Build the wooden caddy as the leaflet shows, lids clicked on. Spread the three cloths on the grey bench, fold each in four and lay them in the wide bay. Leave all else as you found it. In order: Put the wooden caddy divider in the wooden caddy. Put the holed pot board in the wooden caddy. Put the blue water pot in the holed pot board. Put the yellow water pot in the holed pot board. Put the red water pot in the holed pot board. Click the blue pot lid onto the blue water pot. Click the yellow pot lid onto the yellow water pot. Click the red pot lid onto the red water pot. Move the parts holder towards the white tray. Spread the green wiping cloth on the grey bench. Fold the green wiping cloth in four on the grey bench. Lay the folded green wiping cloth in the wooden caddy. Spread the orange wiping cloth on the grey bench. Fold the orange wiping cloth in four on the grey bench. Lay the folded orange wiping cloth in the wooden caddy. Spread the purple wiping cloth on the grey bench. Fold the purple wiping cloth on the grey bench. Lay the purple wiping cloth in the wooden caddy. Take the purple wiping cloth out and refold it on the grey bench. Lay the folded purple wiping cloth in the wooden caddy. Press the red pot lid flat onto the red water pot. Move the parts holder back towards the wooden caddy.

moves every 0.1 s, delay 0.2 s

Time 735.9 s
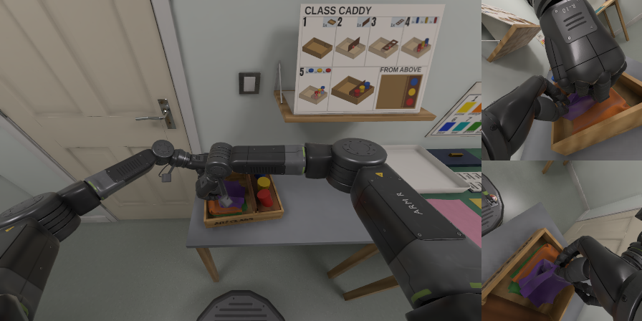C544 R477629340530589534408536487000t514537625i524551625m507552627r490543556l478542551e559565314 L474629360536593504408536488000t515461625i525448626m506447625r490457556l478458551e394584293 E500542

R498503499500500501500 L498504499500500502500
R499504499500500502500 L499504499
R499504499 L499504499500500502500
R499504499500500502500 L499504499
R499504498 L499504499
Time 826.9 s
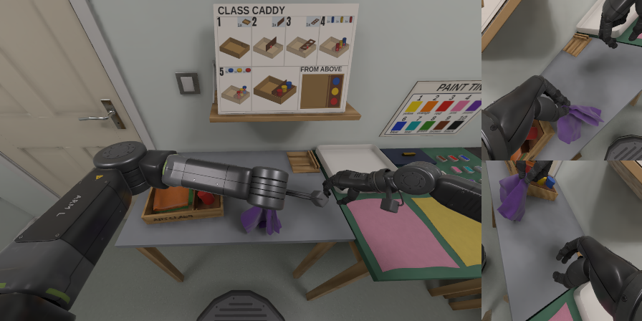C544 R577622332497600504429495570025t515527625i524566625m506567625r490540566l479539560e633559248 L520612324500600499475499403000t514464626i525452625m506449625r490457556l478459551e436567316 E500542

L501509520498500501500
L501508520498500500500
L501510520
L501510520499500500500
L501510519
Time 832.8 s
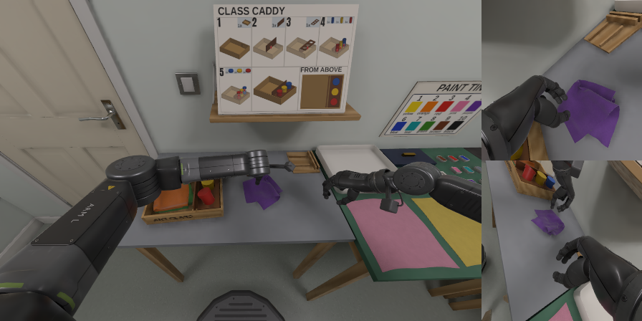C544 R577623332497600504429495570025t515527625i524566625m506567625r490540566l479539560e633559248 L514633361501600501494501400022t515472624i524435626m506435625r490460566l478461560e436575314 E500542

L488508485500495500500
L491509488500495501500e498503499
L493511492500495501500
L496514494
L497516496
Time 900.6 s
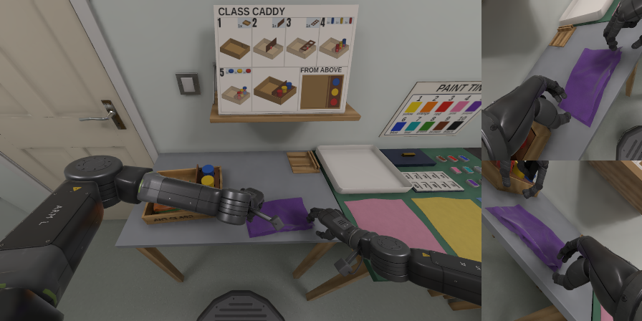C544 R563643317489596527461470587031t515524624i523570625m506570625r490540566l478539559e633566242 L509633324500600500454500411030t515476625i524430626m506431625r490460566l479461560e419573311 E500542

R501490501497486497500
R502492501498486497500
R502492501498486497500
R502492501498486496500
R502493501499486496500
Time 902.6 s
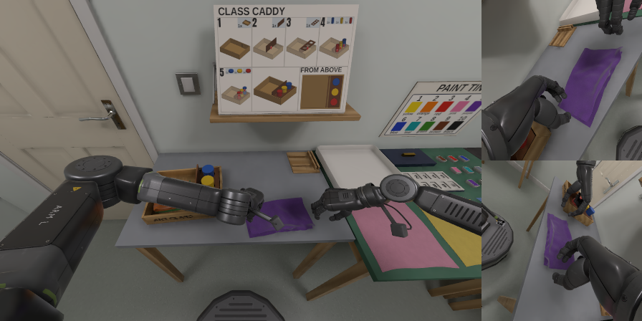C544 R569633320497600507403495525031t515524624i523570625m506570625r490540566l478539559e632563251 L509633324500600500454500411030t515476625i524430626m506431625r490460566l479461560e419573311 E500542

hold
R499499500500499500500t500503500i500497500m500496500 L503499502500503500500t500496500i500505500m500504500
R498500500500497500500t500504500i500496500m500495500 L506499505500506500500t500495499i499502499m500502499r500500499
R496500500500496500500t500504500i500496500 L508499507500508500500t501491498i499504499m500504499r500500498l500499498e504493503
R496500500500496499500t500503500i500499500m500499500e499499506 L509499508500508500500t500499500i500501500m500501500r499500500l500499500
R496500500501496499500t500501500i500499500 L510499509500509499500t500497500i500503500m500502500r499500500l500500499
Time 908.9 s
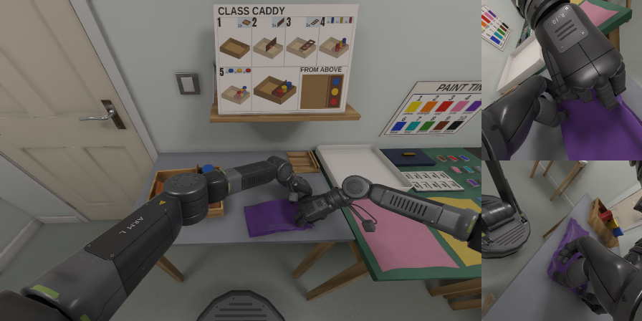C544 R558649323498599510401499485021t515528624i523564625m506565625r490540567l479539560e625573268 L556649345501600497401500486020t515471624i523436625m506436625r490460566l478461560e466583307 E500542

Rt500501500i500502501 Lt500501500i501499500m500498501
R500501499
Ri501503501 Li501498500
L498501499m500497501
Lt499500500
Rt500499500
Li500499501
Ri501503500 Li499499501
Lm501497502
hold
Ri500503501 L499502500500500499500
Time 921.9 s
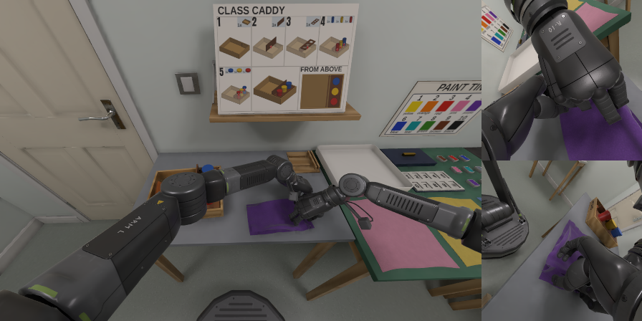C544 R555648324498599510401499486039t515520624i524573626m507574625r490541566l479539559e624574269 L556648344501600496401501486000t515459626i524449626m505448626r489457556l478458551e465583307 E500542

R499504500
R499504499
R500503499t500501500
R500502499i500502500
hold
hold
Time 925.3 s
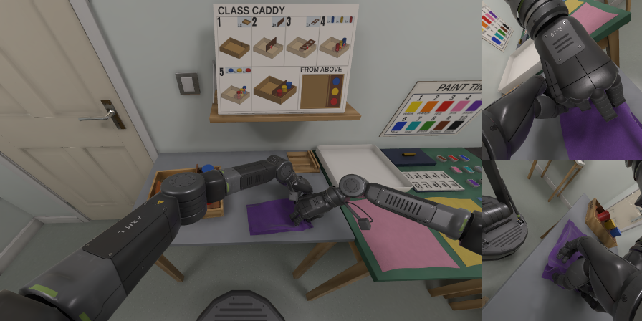C544 R556649325496599510401497486029t515524624i524569626m507568625r490541566l479539559e623575269 L556648344501600496401501486000t515459626i524449626m505448626r489457556l478458551e465583307 E500542

Rt500504500i500494500m500495500
Rt500504500i500494500m500495500
Rt500505500i500494500m500495500
R500502498t500505500i500493500m500495500
Rt500505500i500493500m500494500
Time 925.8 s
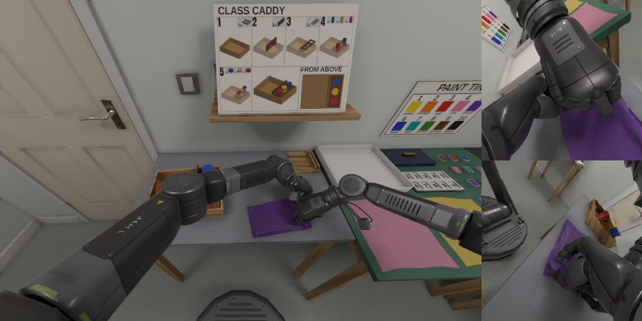C544 R555649325495599510401497486015t515530624i524560626m507559625r490541566l479539559e623575269 L556648344501600496401501486000t515459626i524449626m505448626r489457556l478458551e465583307 E500542

Rt500505500i500493499m500494500
R501502499t500505500i500493499m500494500
Rt501506499i499493498m500494499
Rt501508499i499499499m499494499
Rt501508498i498496499m499496498
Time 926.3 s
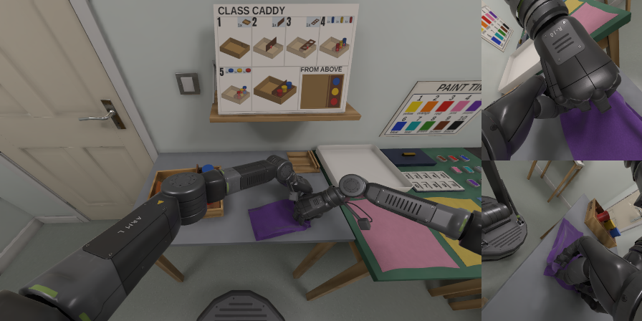C544 R555649325495599510401496486003t514534625i525552626m507552626r490541566l479539559e623575269 L556648344501600496401501486000t515459626i524449626m505448626r489457556l478458551e465583307 E500542

Rt502513496i498493498m499494497r500500498l500500498
Rt503518494i497490497m499492495r500500497
R500501499r500500497l501500497
Rm499492496r500500497
R500502499r500500497l501501498
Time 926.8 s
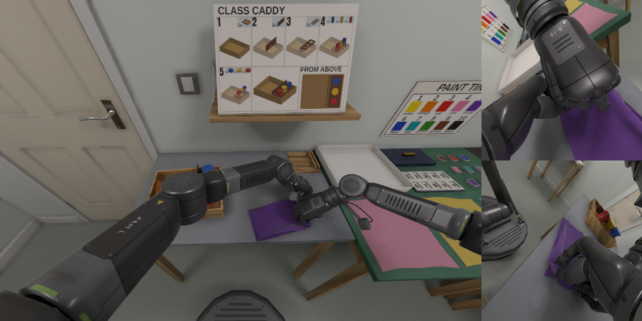C544 R555649325495599510401497486001t514535625i524550626m506551626r490541563l479539558e623575269 L556648344501600496401501486000t515459626i524449626m505448626r489457556l478458551e465583307 E500542

Rr500500497l500500498
Rr500500497l500500498
Rl500500498
Rr500501497l500501498
Rl500501498
hold
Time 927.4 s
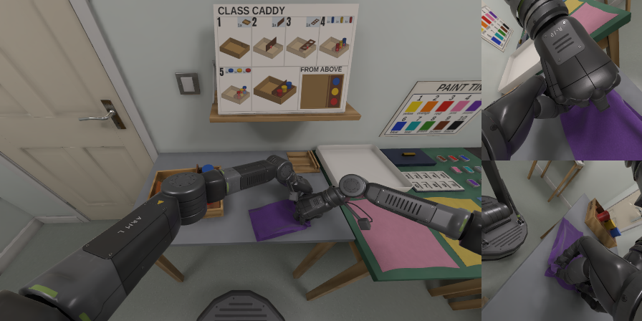C544 R555649325495599510401497486001t513535625i523550626m506551626r490540559l479540554e623575269 L556648344501600496401501486000t515459626i524449626m505448626r489457556l478458551e465583307 E500542

R500501499r499501499l500501499
hold
R500502499r499502499
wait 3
R500499498 L499496499
R499495498 L499493499
R499491498500500499500 L498490500
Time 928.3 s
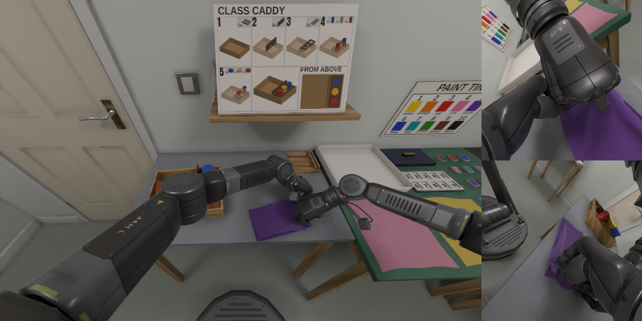C544 R555649325495599510401497486001t513535625i523550626m506551626r490543556l478541551e623575269 L556648344501600496401501486000t515459626i524449626m505448626r489457556l478458551e465583307 E500542

R499487499 L497488499
R498485498 L497487499
R498486498500500499500 L497486499e499490505
R499486498 L497487500
R499486499 L498487500
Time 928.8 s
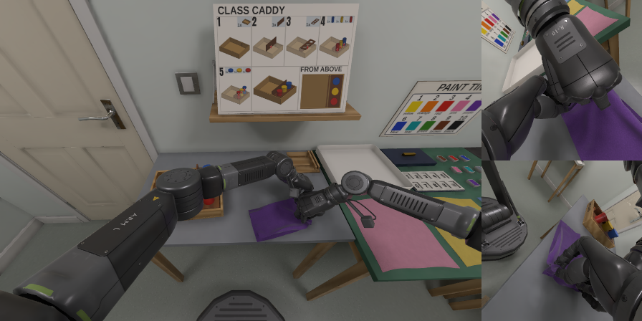C544 R555644324496599510401498486000t513535625i523550626m506551626r490543556l478541551e624574268 L555643344501600497401501486000t515459626i524449626m505448626r489457556l478458551e463581309 E500542

R498486499500500499500 L498487500
R498486498 L498487500
R499488498 L498489499t502483494
R499492498 L498492499
R499495499
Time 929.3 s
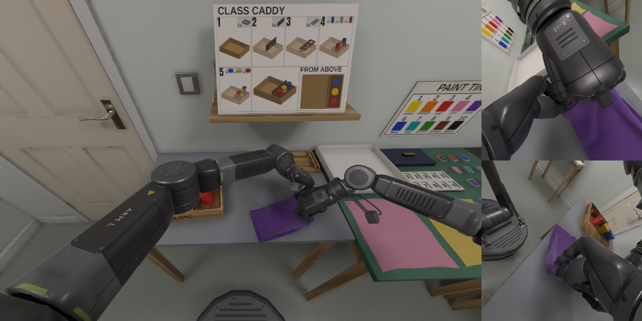C544 R555638324498600510401499486000t513535625i523550626m506551626r490543556l478541551e625571267 L554637345501600496401501486000t514459626i524449626m505448626r489457556l478458551e461577311 E500542

hold
hold
hold
R497495498501500499500 L497494499500500501500
R495490498 L494489499
R493486499501501500500 L492484500
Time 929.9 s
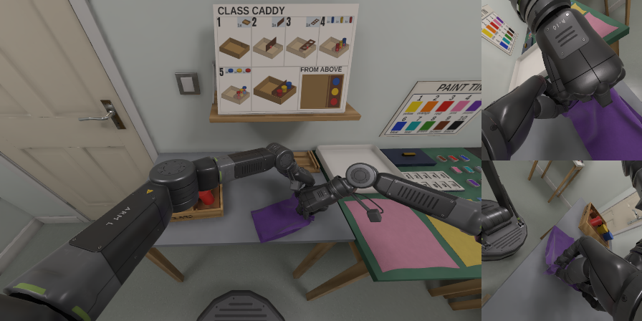C544 R555636324498600510401499486000t513535625i523550626m506551626r490543556l478541551e625570267 L554635345501600496401501486000t514459626i524450626m505448625r489457556l478458551e460576311 E500542

R493485499 L491483500
R492483499501501500500 L492482499500501500500
R492483499 L491482500
R491481499501501500500 L491479500500501500500
R491480499502501500500 L489479500500501500500
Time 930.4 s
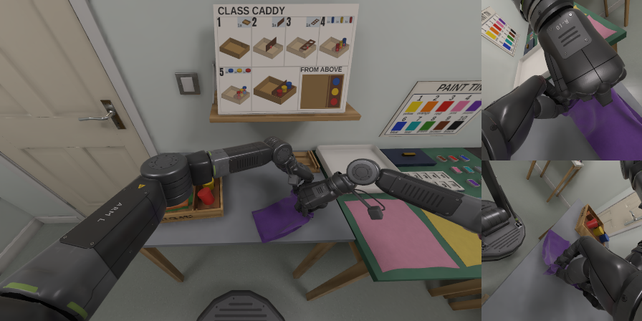C544 R552630324498599511401500487000t513535625i523550626m506551626r490543556l478541551e626569267 L551629345500600496401500487000t514459626i524450626m505448625r489457556l478458551e456572313 E500542

R490479498 L488478500e490486504
R490479498501501500500 L488476499500501500500e490485504
R489478498501501500500 L488475499e491486504
R489477498 L488476500500501500500e491488503
R488475499500501500500 L488475500
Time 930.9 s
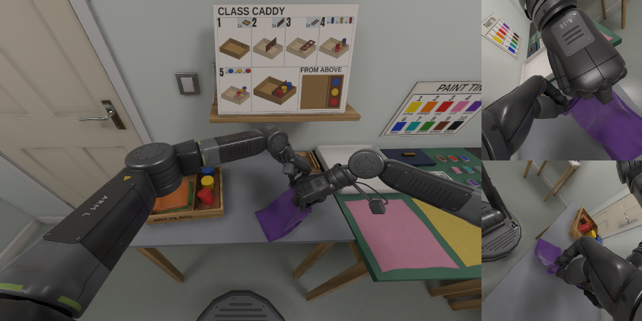C544 R548620324499599514401500488000t513535625i523549625m506551626r490543556l478541551e625567269 L546618345500600497401500488000t514459626i524449626m505448625r489457556l478458551e450566315 E500542

R488475498e497490508 L488473500
R488475498 L488473499
R488475498 L488473499
R488474498 L488473500
R488474498 L488473500
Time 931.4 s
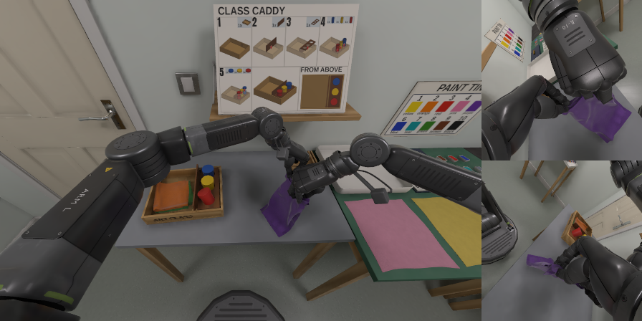C544 R542608324499599514401500490000t513535625i523549625m506551626r490543556l478541551e624562272 L540605345500600497401500489000t514459626i524449626m505448625r489457556l478458551e444560316 E500542

R487475498 L487473500
R488475499 L487473499e491484500
R490475499 L490474500
R492474499 L492473500
R493474499 L493474500
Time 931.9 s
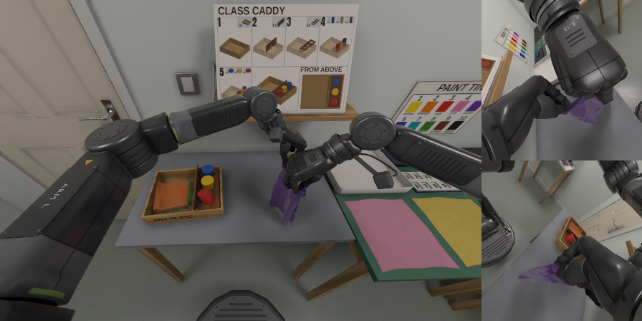C544 R537595323499599514401500490000t513535625i523549625m506551626r490543556l478541551e622559277 L535592345500600497401500489000t514459626i524449626m505448625r489457556l478458551e439553316 E500542

R493474499 L493474500
R493476499 L493475500
R493477499 L493476500
R493479499e494488507 L493478500
R494479499 L494479500
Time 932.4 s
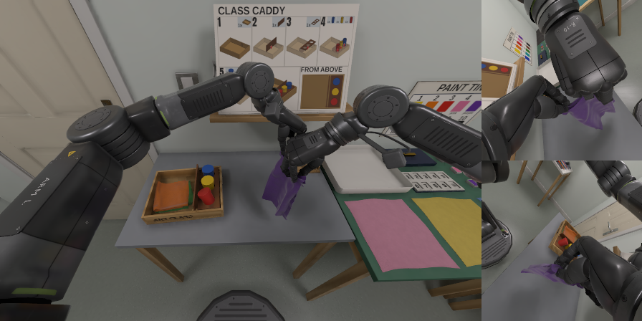C544 R533582324499599514401500490000t513535625i523549625m506551626r490543556l478541551e619555282 L531579345500600497401500489000t514459626i524449626m505448625r489457556l478458551e437547316 E500542

R494481498 L495481500
R495482499 L495482500
R495483499 L495483500
R496486498 L495486500
R497492498 L497491500e501492499
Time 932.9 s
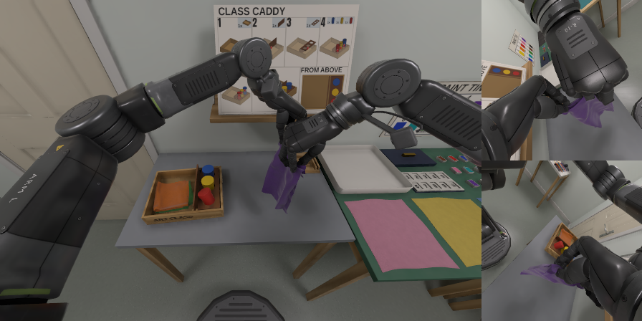C544 R531573324499599514401500490000t513535625i523549625m506551626r490543556l478541551e616550285 L529570346500600497401500489000t514459626i524449626m505448625r489457556l478458551e437542315 E500542

hold
hold
hold
hold
L498500499500500500500
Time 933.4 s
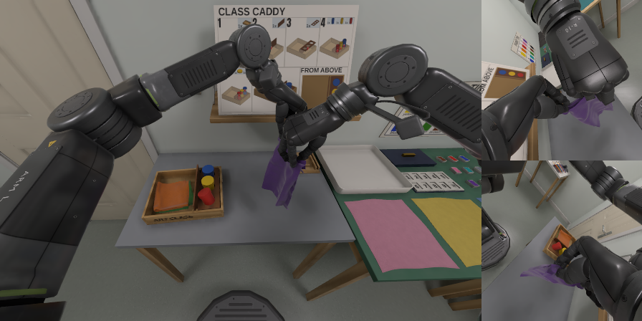C544 R530569324499599514401500490000t513535625i523549625m506551626r490543556l478541551e615549286 L528566346500600496401500489000t514459626i524449626m505448625r489457556l478458551e437539315 E500542

hold
hold
L499499500
hold
hold
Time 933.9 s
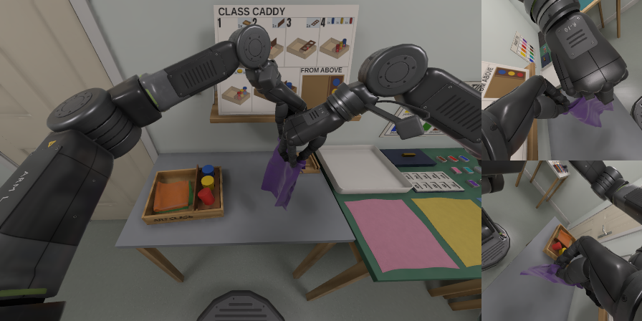C544 R530569324499599514401500490000t513535625i523549625m506551626r490543556l478541551e615549286 L528566346500600496401499489000t514459626i524449626m505448625r489457556l478458551e437539315 E500542

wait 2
B500503500
B500512500
B500525500
B500538500
B500550500
B500559500
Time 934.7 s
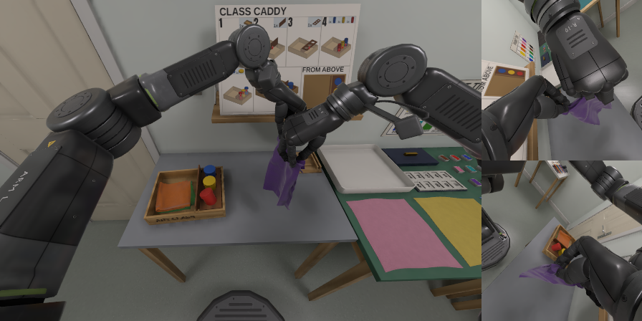C544 R529570324498599514401499490000t513535625i523549625m506551626r490543556l478541551e613549287 L527566346499600496401499489000t514459626i524449626m505448625r489457556l478458551e434539315 E500542

B500564500
B500565500
B500565499
B500560499
B500553500
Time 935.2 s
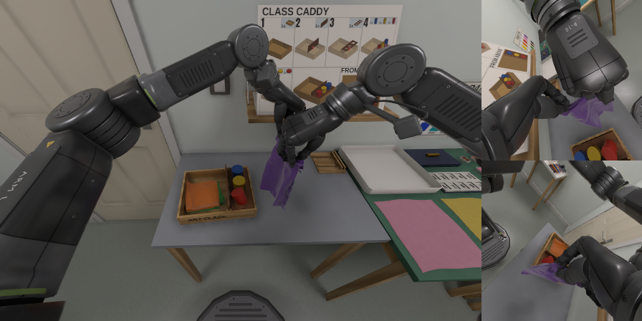C544 R529569324499599514401500490000t513535625i523549625m506551626r490543556l478541551e615549287 L528566346500600496401500489000t514459626i524449626m505448625r489457556l478458551e437539315 E500542

B500544500
B500533500
B500519500
hold
hold
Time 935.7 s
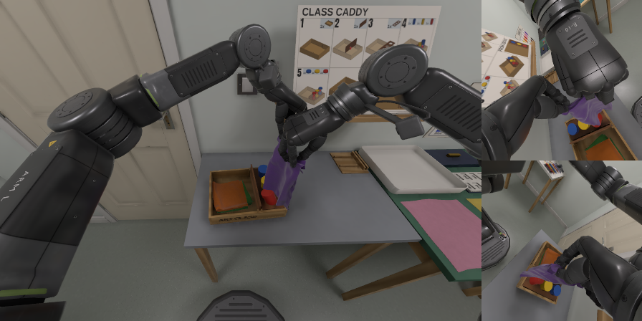C544 R530569324499599514401500490000t513535625i523549625m506551626r490543556l478541551e615549286 L528566346500600496401500489000t514459626i524449626m505448625r489457556l478458551e437539315 E500542

hold
hold
hold
hold
hold
